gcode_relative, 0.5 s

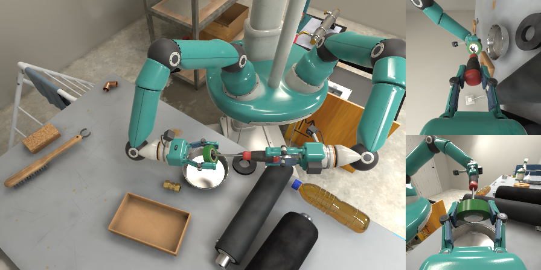R 450 -339 131, 29 96 5, 96 -29 0, 58. L 499 -186 164, -26 -95 -17, 13 14 -98, 31. Camera 846 -436 814, -57 9 -82, 16 99 0

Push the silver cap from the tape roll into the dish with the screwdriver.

T1 G91 G1 X-0.4 Y0.1 Z9.5 A0.0 B0.0 C0.0 S50.6
T2 G91 G1 X-1.2 Y4.1 Z-6.0 A-4.0 B1.3 C1.3 S0.4
